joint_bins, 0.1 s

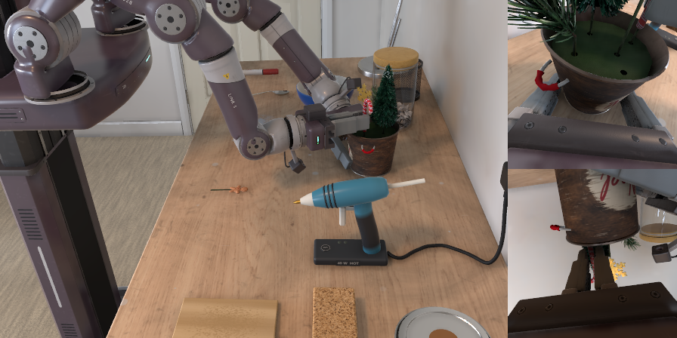R joints 0 44 66 54 -21 -74 5, 629 -110 128, 94 35 -1, -35 94 -2, 12. L joints -10 76 29 37 105 45 41, 647 -66 21, 45 -77 -45, -86 -50 0, 89. Torso joints 809. Camera 559 -1079 614, -13 84 -52, 99 11 -8

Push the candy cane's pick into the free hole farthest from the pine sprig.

129 125 130 131 127 128 128 34 128 128 128 128 128 128 128 231 128
